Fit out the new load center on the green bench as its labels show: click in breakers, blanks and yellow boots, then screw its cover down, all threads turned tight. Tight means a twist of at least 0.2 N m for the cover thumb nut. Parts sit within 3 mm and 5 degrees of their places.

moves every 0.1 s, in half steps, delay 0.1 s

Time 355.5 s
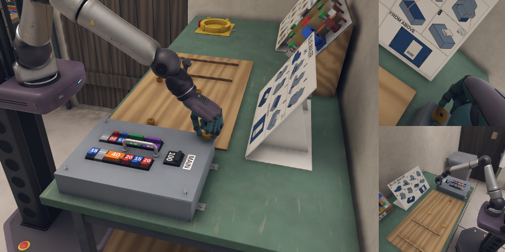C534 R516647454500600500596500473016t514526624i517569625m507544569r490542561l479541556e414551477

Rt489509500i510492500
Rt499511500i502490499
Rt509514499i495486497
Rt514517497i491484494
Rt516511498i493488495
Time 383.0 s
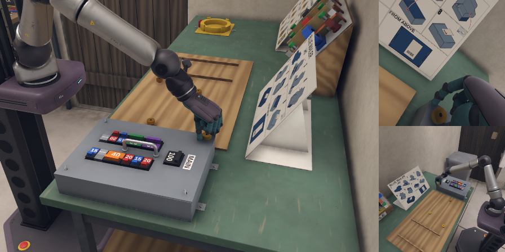C534 R516647453500600500596500472005t498532625i531562625m507544569r490542561l479541556e415551477

Rt514517497i491484494
Rt515511499i493489496
Rt516512498
Rt516513497i494489495
Rt515515495i494488494
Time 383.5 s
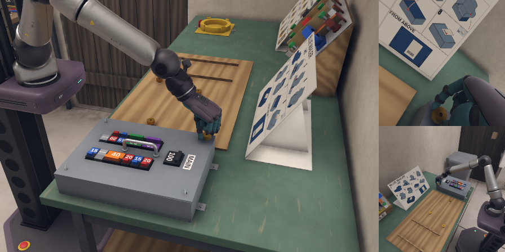C534 R516647454500600500596500472003t503533625i527558625m507544569r490542561l479541556e414551477

Rt515517494i494488494
Rt513518493i494487493
Rt511519493
Rt509520493i497484494
Rt507520493i499484495
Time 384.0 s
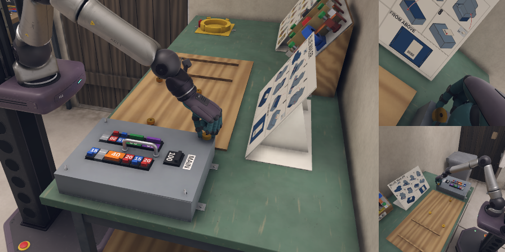C534 R516647454500600500596500473009t514530625i519563625m507544569r490542561l479541556e415551477

Rt499499499i497503500
Rt497495499i498506500
Rt495495500i500505500
Rt491498500i506503500
Rt487503500i513498500
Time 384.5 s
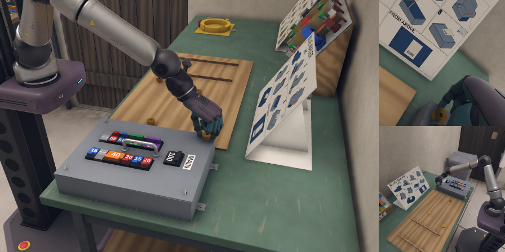C534 R516647453500600500596500472015t516526624i515568625m507544569r490542561l479541556e414551477

Rt485508500i515493500
Rt489509500i510491500
Rt499511500i502490499
Rt509514498i494486496
Rt514517497i491484494
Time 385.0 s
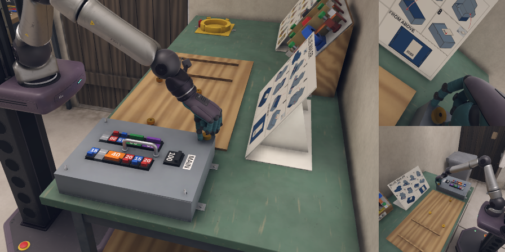C534 R516647453500600500596500472003t499534624i531560625m507544569r490542561l479541556e415551477

Rt516511499i493489496
Rt516510499
Rt516511497i494489495
Rt515514495i494488494
Ri493487494
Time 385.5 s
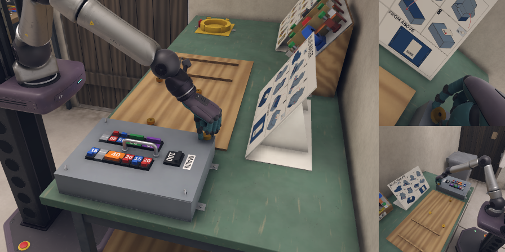C534 R516647453500600500596500472004t504533625i527559625m507544569r490542561l479541556e414551477

Rt514517494
Ri495485494
Rt512519493i497484494
Rt510520493
Rt503500499i497502500
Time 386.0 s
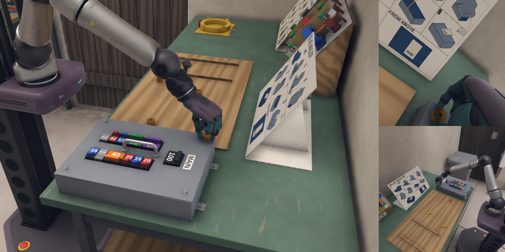C534 R516647453500600500596500473009t512529625i517563625m507544569r490542561l479541556e414551477

Rt501497499i498505500
Rt501496499i500505500
Rt497498500i504503500
Rt490501500i510500500
Rt485506500i514495500
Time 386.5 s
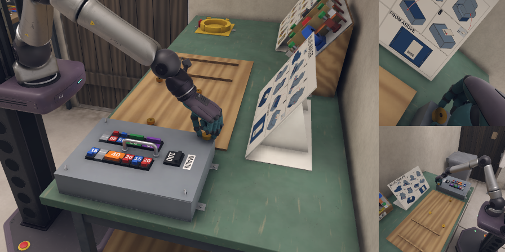C534 R516647454500600500596500473015t515526624i516569625m507544569r490542561l479541556e415551477

Rt486508500i513492500
Rt494509500i506491499
Rt505513499i497488497
Rt513516498i492484495
Rt516511499i492488496
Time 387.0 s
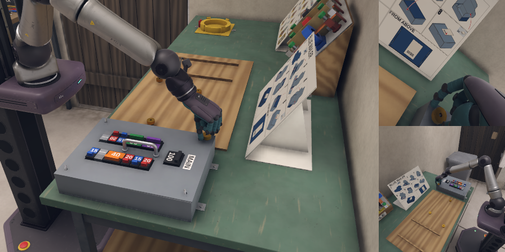C534 R516647453500600500596500472001t500535624i530558624m507544569r490542561l479541556e415551477

hold
R499500502t515511497
Rt514513496i494488494
Rt515515495
Rt515516494i494487493
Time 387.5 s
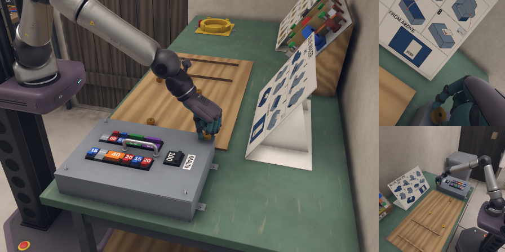C534 R516647453500600500596500472004t504532625i526559625m507544569r490542561l479541556e414551477

Rt514518494i495486494
Rt513519493i495485494
hold
Rt505500499i497501500
Rt503498499i499503500
